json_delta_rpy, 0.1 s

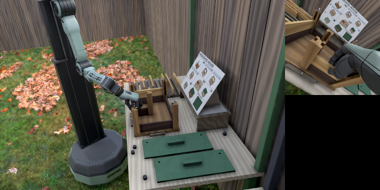R 567 131 118, 3 5 -100, 50 86 6, 10, tips 19 42 149, 30 70 150, 8 70 150, -13 51 67. Base. Camera 1602 -486 897, -72 48 -49, 60 80 -9

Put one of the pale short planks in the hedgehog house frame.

{"arm": {"position": {"x": 0.4, "y": -0.2, "z": -0.5}, "grip": 0.09, "thumb": {"thumb_x": 0.0, "thumb_y": -1.2, "thumb_z": -0.6}, "index": {"index_x": 0.0, "index_y": 1.5, "index_z": 0.2}, "middle": {"middle_x": 0.1, "middle_y": 1.4, "middle_z": 0.2}}}
